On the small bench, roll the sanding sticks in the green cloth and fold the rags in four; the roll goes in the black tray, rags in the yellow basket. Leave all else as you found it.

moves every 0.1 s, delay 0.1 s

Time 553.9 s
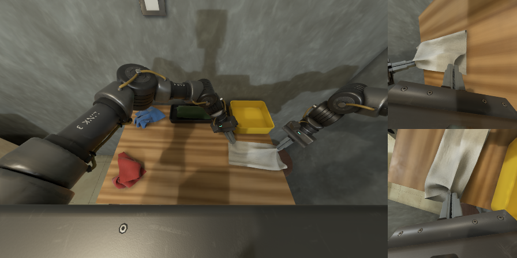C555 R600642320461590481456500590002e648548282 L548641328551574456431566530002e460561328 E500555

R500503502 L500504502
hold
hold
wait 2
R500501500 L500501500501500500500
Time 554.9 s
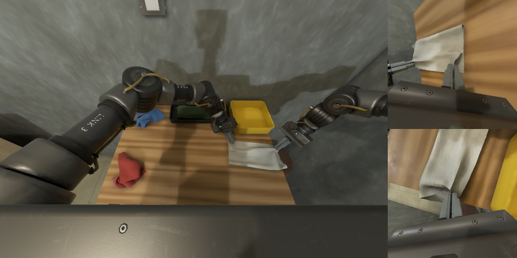C555 R600645322461590481456500590002e647550284 L548644330549576457430564532002e463563327 E500555

R501508502 L500508503502500503500
R500506502 L500506502
R500504501500500500516 L500504501501500501512
R500502499
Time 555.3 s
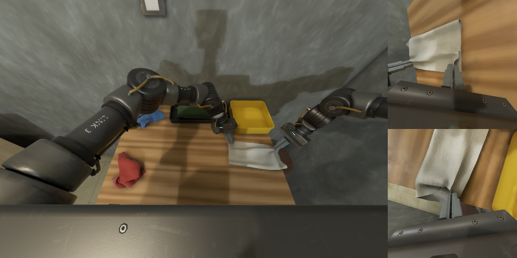C555 R600648322461590481456500590002e647551286 L549647331547578459428561533002e466563326 E500555

R501501497500500500534 L500501500
R502500495
R503499493 L499499500500500500504
R503497495 L498496502
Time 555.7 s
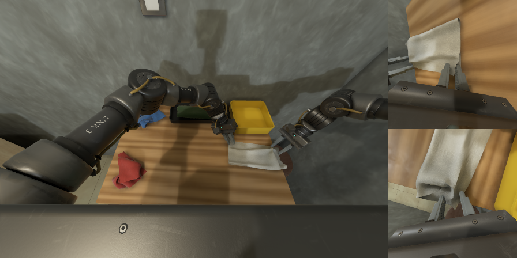C555 R601648321461590481456500590036e647551285 L549647331547578459428561534018e466564326 E500555

R503494497500500500504 L495492504500500500512
R503488498 L490485507
R503482497500499500500 L485479509
R502478497500496500500 L480476509
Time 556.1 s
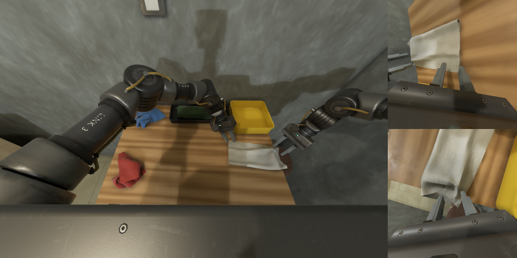C555 R602644320461590481456500590040e649550282 L545642333547578459428561534030e462560328 E500555

R501478497500494500500 L478475508
R500478498500493500500 L476476507
R499478498500492499500 L476476507
R498479498500492500500 L478478506
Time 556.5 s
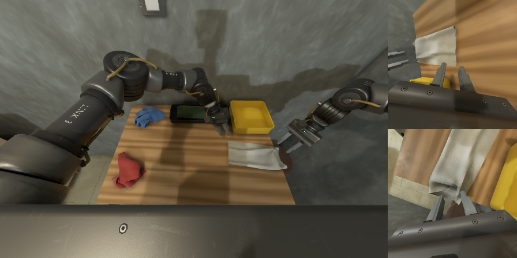C555 R603636319463590479449499586040e649547281 L537634336547578459428561534030e455554330 E500555

R498482498500493500500e497489503 L481481504
R499487498500495500500e498490502 L486487503
R500492499 L492491502
R500496499499499500500 L496495501
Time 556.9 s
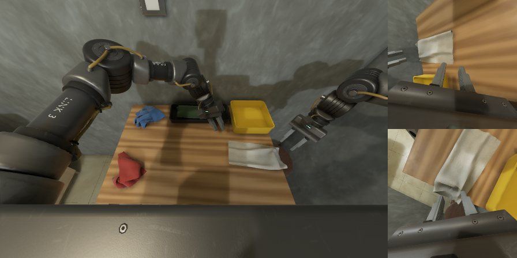C555 R602630318465591476442500582040e649543282 L531627338547578459428561534030e447548332 E500555

R500499500 L499499500
hold
hold
hold
R498501500501502499478 L504501497501499500500
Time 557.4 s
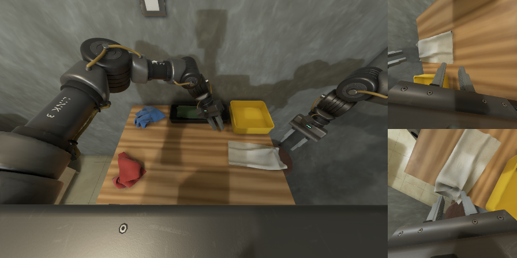C555 R602629318465590475442500581040e648542282 L530626338547578459428561534030e446547332 E500555

R495502500501505499500 L509504494501498500500
R490503499501509498500 L518508489502496500500
R486505499501513496500 L525511485503494500500
R483506499501515495500 L529513482504492500500
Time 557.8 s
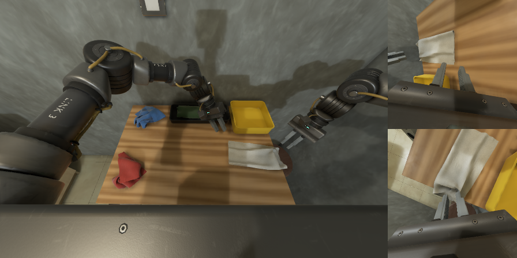C555 R600630318465591479449500586018e649543281 L535629335548579462427560532030e449550331 E500555

R483506499501516495500 L531514481504491500500
R483506499502517496500 L531514481504491500500e517512497
R483507499502517496500 L532515480504491500500e521511496
R483506499502517496500 L532514481504492499500
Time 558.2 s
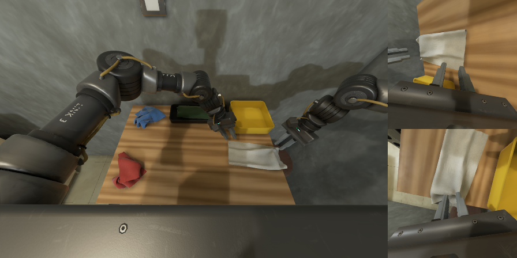C555 R594633318468594487467502594018e650545280 L546634328551581471423558527030e453554331 E500555

R482506499501516495500 L531515480504492499500
R482509499501517495500 L530517482503492499500
R482514499501516495500 L528519483503494500500
R484522498501513497500e492508514 L522518488502496500500
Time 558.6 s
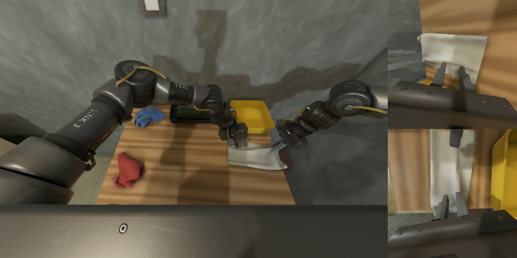C555 R586636318473596497492501600018e648547283 L560640320555582482421558521030e465562327 E500555

R487528497501508498500e491510515 L515516492
R491527497 L507512497
R494521498500501499500 L501508499
R499513498
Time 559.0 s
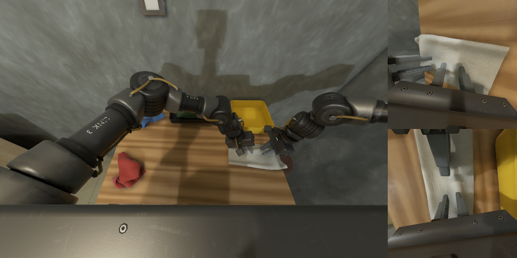C555 R581646316475597500502500600018e645551288 L565646317555582484420557519030e469565325 E500555

R503508499
R508504498 L500500500
R511502497
R515500495
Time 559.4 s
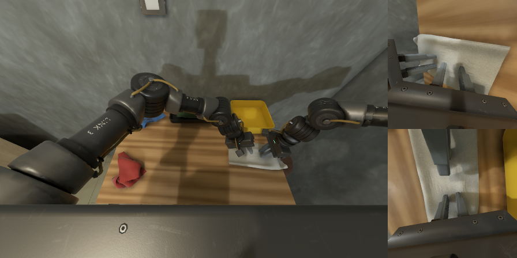C555 R583649316476597500502500600018e645552288 L565646317555582484420557520030e469565325 E500555

R516500495
R517500495
R517500495
R517500495
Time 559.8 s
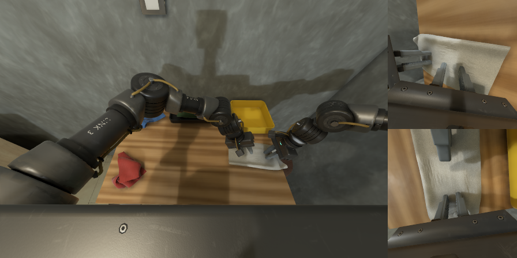C555 R589649314476597500502500600018e649552282 L565647317555582484420557520030e469566325 E500555

R517500495
R517500495
R518499495
R518500495
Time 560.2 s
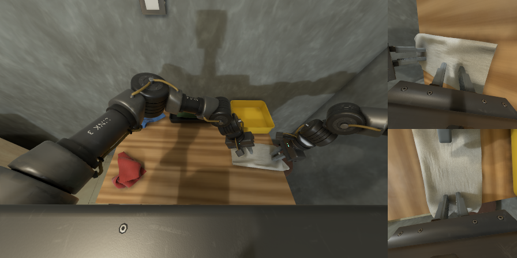C555 R595649312476597500502500600018e652552276 L565647317555582484421557520030e469566325 E500555

R517500495
R516501495
R517502495
R516502496
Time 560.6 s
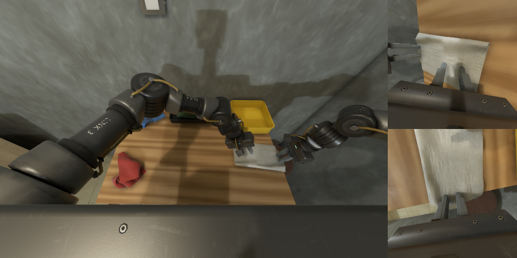C555 R602649310476597500502500600018e654552269 L565647317555582484421557520030e468566325 E500555

R514500496
R511492498
R508483500500498500512e502493490
R502475502500493500500e500490497
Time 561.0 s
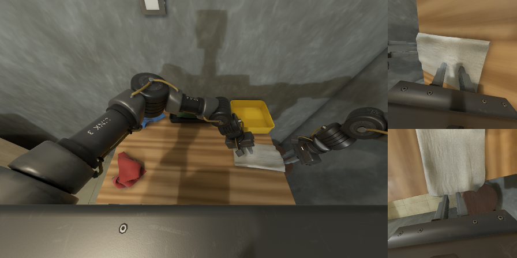C555 R608649309476597500502501600018e656552264 L565647317555582484420557520030e468566325 E500555

R495472503500488500500e500489504
R489472504500485500500e496487511
R486474505500484500500e496489514
R487477504500485500500e495489514
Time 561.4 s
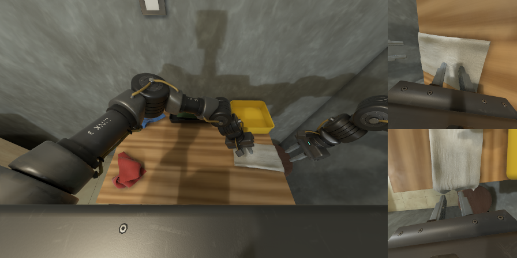C555 R607639310476597497489500599030e656548265 L565647317555582484420557520030e469566325 E500555

R489481503500486500500
R492485502500490500500
R494490502500494500500
R497495501500497500500
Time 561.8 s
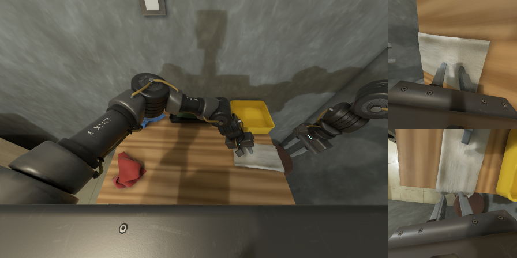C555 R603631311476597493470500595030e654545270 L565647317555582484420557520030e469566325 E500555

hold
hold
hold
hold
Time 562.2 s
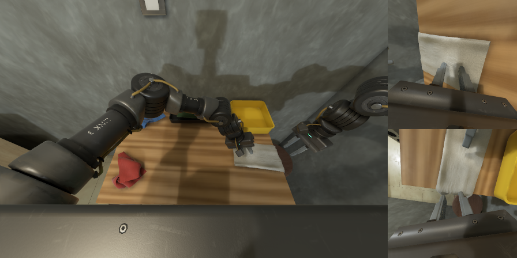C555 R602630311477597492468500595030e654544271 L565647317555582484420557520030e469566325 E500555

R500500500
L498497500
L494491501
R498500500500499500504 L487481504
R495500500500497499500 L478470507
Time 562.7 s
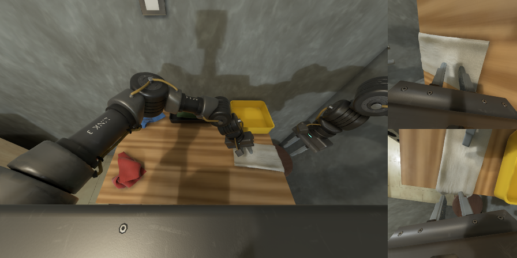C555 R602630311477597492468500595030e654544271 L564646317555582484420557520030e467565326 E500555

R490501501501493499500 L468467509499498501500
R485502502502489498500 L459469511499495502500
R482503502503486498500 L453476512498493503500e457477510
R480503502503484498500 L449481514498492504500e455477507
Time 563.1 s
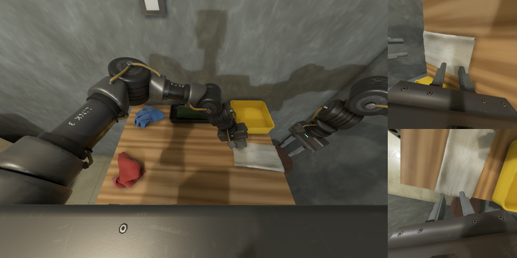C555 R598630312479597492458499591034e651543277 L550633321555583486419556516030e451554331 E500555

R479503502503483498500 L448484514498491504500
R479503502503483497500 L448486513498491504500
R479503502503483497500 L448485514498491504500
R479503502503484498500 L447486514498491504500
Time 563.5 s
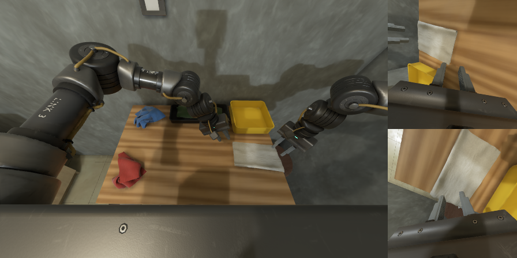C555 R590632313485598491438497578034e646542287 L530626327552585491415552504030e432547332 E500555

R479504503503484498500 L448485514498491504500
R479504503503484498500 L448486513497490505500e459480492
R479503503504483498500e481496524 L448486513497490505500
R479503502504483498500 L448486513498490504500
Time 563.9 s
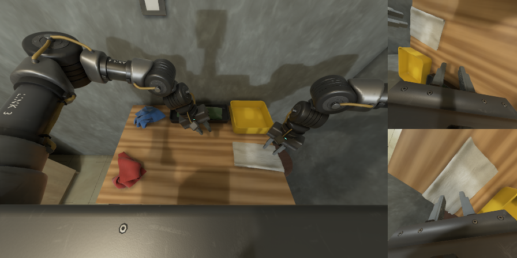C555 R583633314489599492424497564034e640542294 L512621332548587495413548493030e419542331 E500555

R479502503503483498500 L451485512498491504500
R479504502503483497500 L455488512498492504500
R479503503503484498500 L465490510499494503500
R479504503503484498500 L476494507499496502500
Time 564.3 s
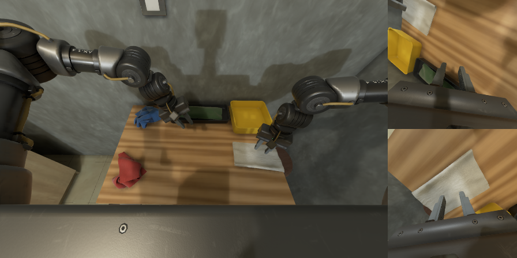C555 R574635315494600495411497545034e632541304 L492616337544590498412543480030e404536326 E500555

R478504503503484498500 L487496503
R477507503503483498500
R476514503503485498500
R476523502502489498500
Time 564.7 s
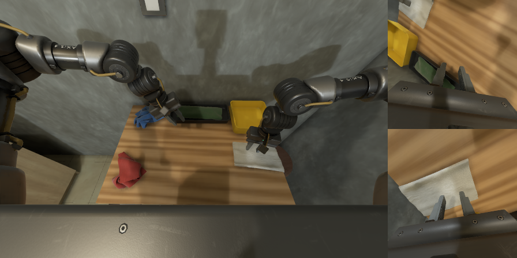C555 R565637316498600498403498523034e622542313 L485614339543590499412541476030e398534323 E500555

R479526501501494499500
R484523500e480516512
R490518500
R496513500 L500500499
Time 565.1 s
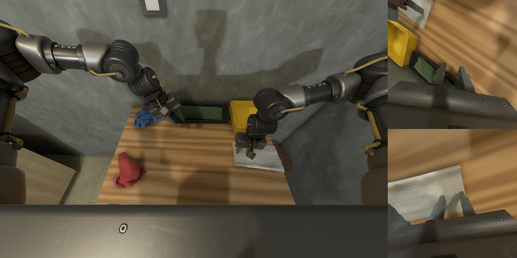C555 R557646317500600499401500512034e611549320 L485614339543590499412541476030e398534323 E500555

R499509500
R500506500
R500504500
R500503500
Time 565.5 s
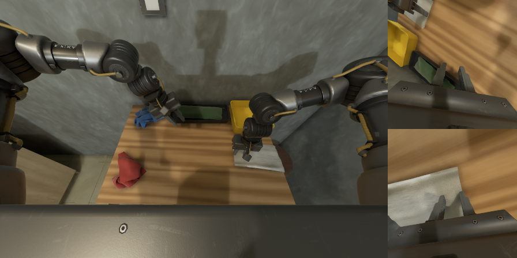C555 R556650317500600499401500513034e610552321 L485614339543590499412541476030e398534323 E500555

R500502500
hold
R500502500500500500493
hold
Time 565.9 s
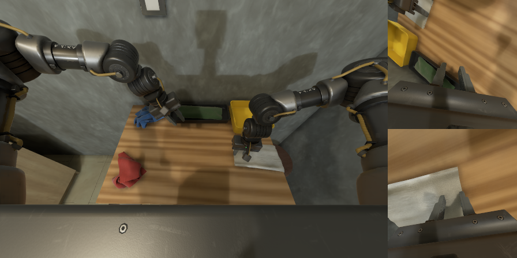C555 R556650317499600500401500513034e610553321 L485614339543590499412541476030e398534323 E500555

hold
hold
R501502500500500500493
hold
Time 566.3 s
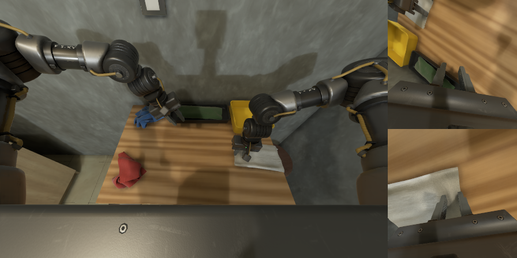C555 R556650317499600500401499513027e610553321 L485614339543590499412541476030e398534323 E500555

hold
hold
R501502500500500499493
hold
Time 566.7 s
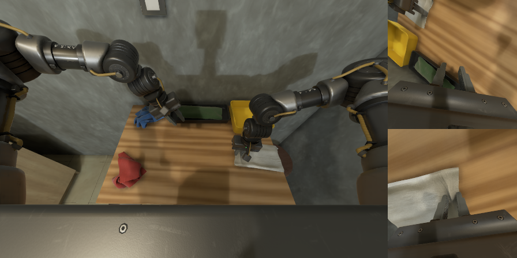C555 R556650317499600500401499513021e610553321 L485614339543590499412541476030e398534323 E500555

hold
hold
R502502500500500500495
hold
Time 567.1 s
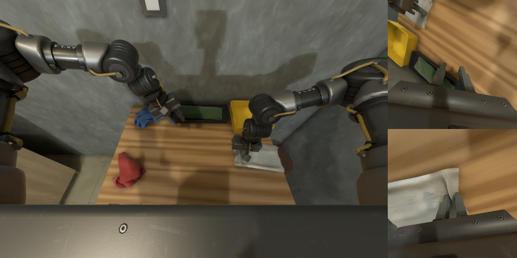C555 R556650317499600500401499512014e610553321 L485614339543590499412541476030e398534323 E500555

R501502499500500500497
hold
hold
hold
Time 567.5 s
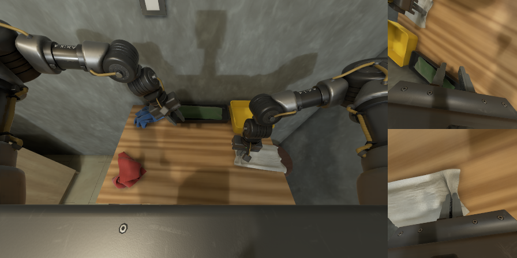C555 R556650317499600500401499512003e610553320 L485614339543590499412541476030e398534323 E500555

hold
hold
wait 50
R501498499
R502493499499501501500
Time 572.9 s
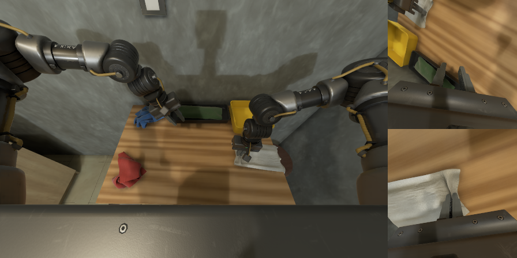C555 R556650317499600500401499512003e610553321 L485614339543590499412541476030e398534323 E500555

R503485499500501502500
R505478498500501503500
R509475498501501506500
R513476497501501508500
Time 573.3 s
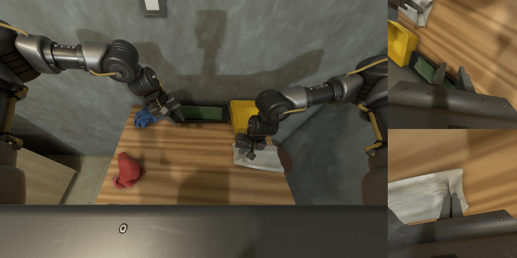C555 R557644316496600500401496514003e613549318 L485614339543590499412541476030e398534323 E500555

R518479497501501510500
R521482497501500511500
R523485498502500512500
R523487497502500513500
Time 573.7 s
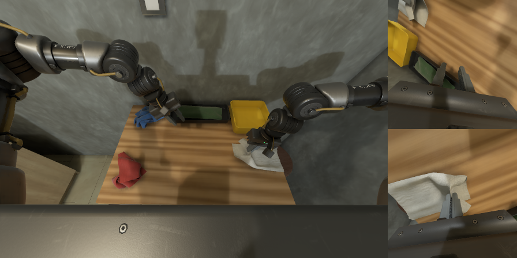C555 R566635315480598503403480514003e635546301 L485614339543590499412541476030e398534323 E500555

R524491497502500513500
R525495497501500514500
R526498496502500514500
R526500497502500515500
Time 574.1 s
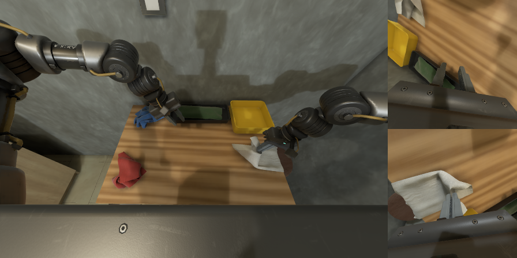C555 R574633314465593504408464514003e647548285 L485614339543590499412541476030e398534323 E500555

R525503497502500515500
R525505497502500514500
R524509497502500513500
R522512497502501512500
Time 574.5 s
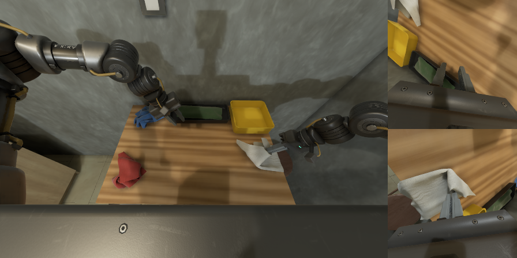C555 R584634313447585507416447512003e656552264 L485614339543590499412541476030e398534323 E500555

R520513497502501511500
R518511497502500509500
R513508498501500507500
R507505499501500504500
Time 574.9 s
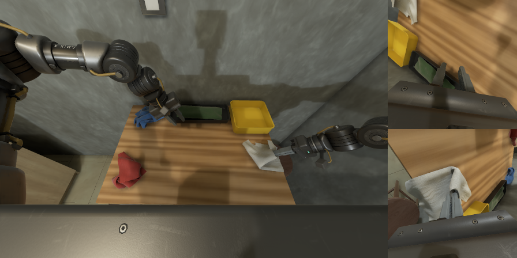C555 R592639312436576509425435511003e658555254 L485614339543590499412541476030e398534323 E500555

R503503499500500502500
R501501500
hold
hold
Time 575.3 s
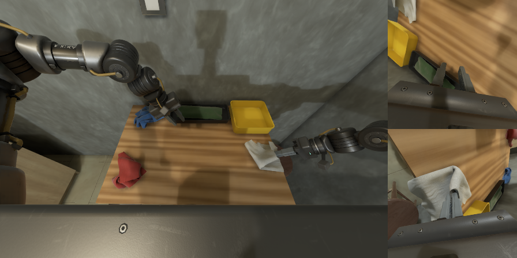C555 R593640312433574509427433511003e659555253 L485614339543590499412541476030e398534323 E500555

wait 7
R502501499
R504503499500500501500
R506506499500500502500
R507508498501500503500
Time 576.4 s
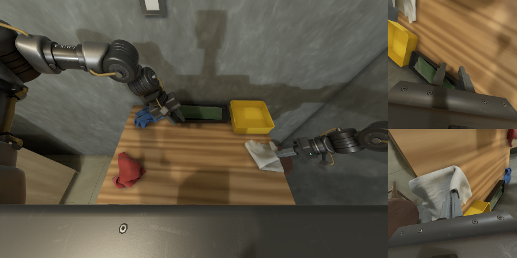C555 R594640311433574509427432511003e659555253 L485614339543590499412541476030e398534323 E500555

R508509499501500503500
R508509498
R508509499500500502500
R507508498500500503500
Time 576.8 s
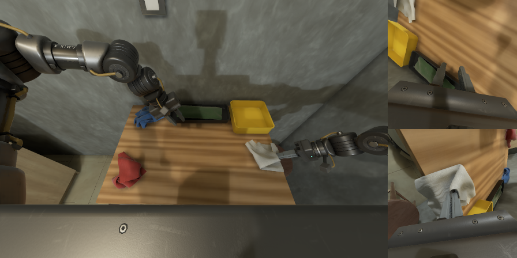C555 R597644311431571510429430510003e659556253 L485614339543590499412541476030e398534323 E500555

R506506499
R504504499500500501513
R502501500
R502498500500500500525
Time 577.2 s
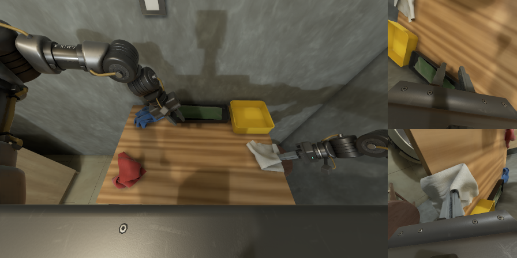C555 R600646310429569510431428510011e659557253 L485614339543590499412541476030e398534323 E500555

R503496500
R506494499
R512492498
R516490498
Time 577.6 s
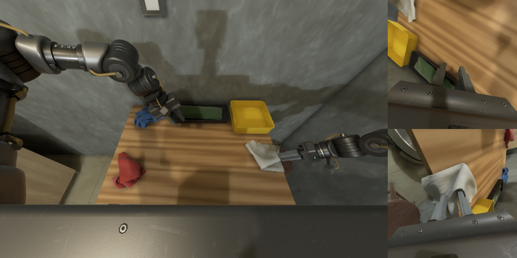C555 R601645310429569510431428510029e659556252 L485614339543590499412541476030e398534323 E500555

R517487499502497498500
R514484501503494495500
R508484504505490492500
R501486506505488491500
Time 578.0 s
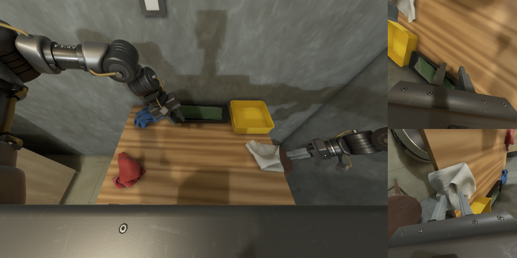C555 R608638310432573508427432503029e659554249 L485614339543590499412541476030e398534323 E500555

R496488507505488490500
R495489507505488490500
R494490507506488490500e499492513
R494490507506487491500
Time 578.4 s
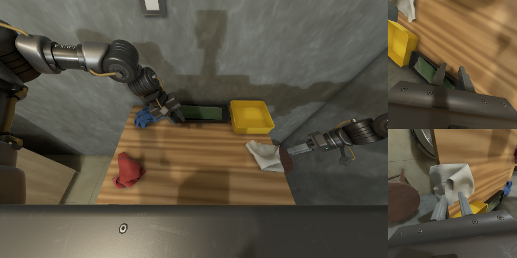C555 R607634313440580503420441487029e659553252 L485614339543590499412541476030e398534323 E500555

R494489507506488491500
R495489507505488490500
R495490506505489491500
R496491506505490492500
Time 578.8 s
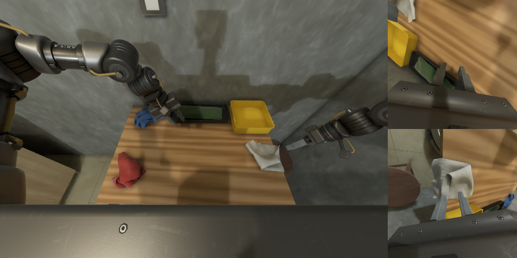C555 R605630316451587501417454469029e658550258 L485614339543590499412541476030e398534323 E500555

R497493504504493495500
R498495503502496497500
hold
R499500500500499499500
